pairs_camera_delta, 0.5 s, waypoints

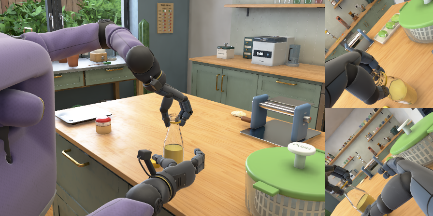R 37 121 811, -14 -24 96, 99 -3 13, 83, tips 17 -12 104, 26 92 106, 7 92 106. L 33 38 918, -2 96 28, -88 12 -46, 23, tips 16 -20 105, 26 -59 106, 7 -59 106. Camera 480, 1 -96 -29

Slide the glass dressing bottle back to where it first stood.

R: position x=+0 y=+0 z=+0 thumb thumb_x=+0 thumb_y=+0 thumb_z=+0 index index_x=+0 index_y=+1 index_z=+0 middle middle_x=+0 middle_y=+1 middle_z=-1 | L: position x=+35 y=-15 z=+45 rotation rx=+0.0 ry=+0.0 rz=+0.0 grip=-15 thumb thumb_x=+4 thumb_y=-30 thumb_z=-12 index index_x=+0 index_y=+22 index_z=-10 middle middle_x=+0 middle_y=+12 middle_z=-4
